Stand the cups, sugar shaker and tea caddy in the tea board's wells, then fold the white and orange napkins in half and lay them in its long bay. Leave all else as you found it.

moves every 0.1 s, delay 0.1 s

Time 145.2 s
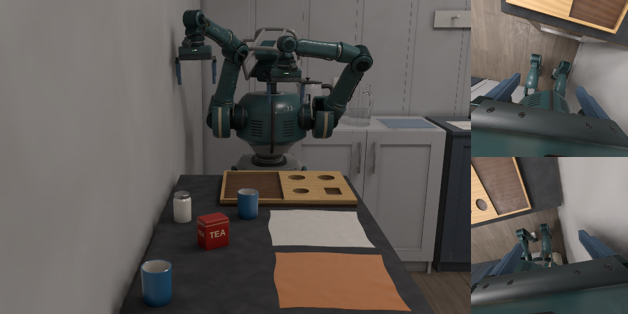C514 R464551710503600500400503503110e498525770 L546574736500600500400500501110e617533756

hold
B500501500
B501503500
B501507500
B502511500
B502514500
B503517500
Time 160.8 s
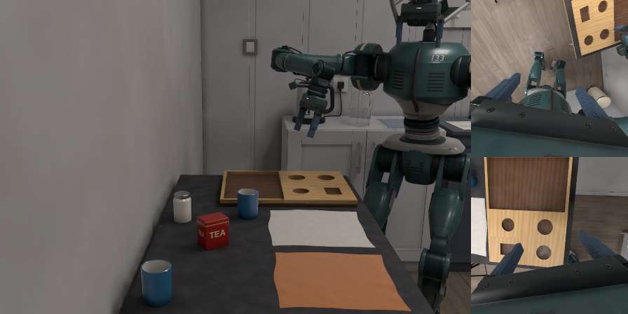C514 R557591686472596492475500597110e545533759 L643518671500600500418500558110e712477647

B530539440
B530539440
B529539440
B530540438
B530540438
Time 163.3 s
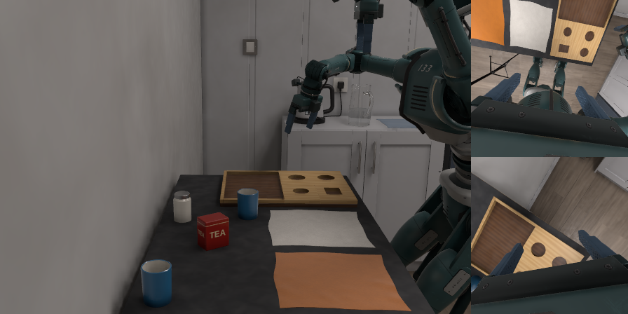C514 R555591699479596521571500570110e613533746 L586518618500600500509500600110e600477546

B516522467
B515521469
B513519471
B511517475
B511515477
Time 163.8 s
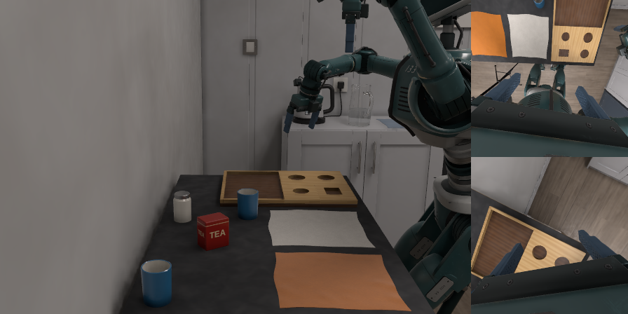C514 R555591701482596523579500561110e619533740 L576518616501600500521500598110e582477543

B510513480
B508511483
B506509487
B505507489
B503505492
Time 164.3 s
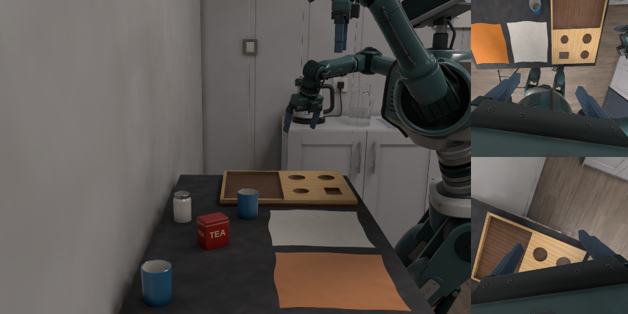C514 R556591701484596524583500556110e622533737 L571518616501600500527500596110e571477542

B502503495
hold
hold
L499501499500500500462
L493508495500498500500
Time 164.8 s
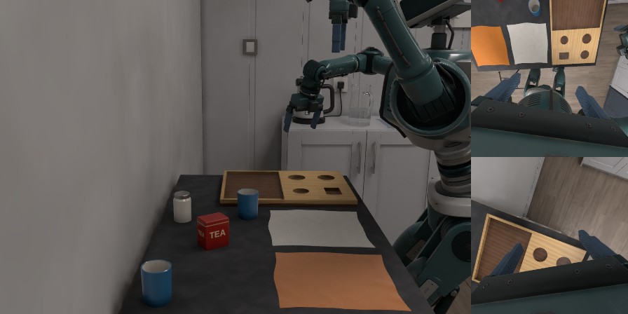C514 R556591702484596524584500554110e623533736 L570518616500600500529500596110e569477542

L484517489500495501500
L475527483500493501500
L470533479500492502500e490514477
L468536477500491502500e491515476
L467537476500490502500e490517476
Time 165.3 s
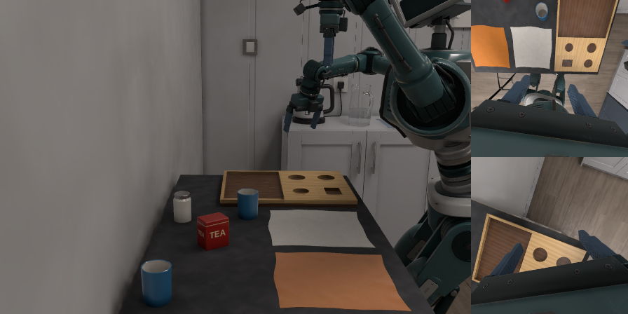C514 R556591702484596524584500554110e623533736 L560529609499600500520501598072e565482535

L466537476500490502500e490518478
L465537476500490502500e491519479
L465537475499490502500e492519480
L465538475499490502500e492520481
L466537476500491502500e493520483
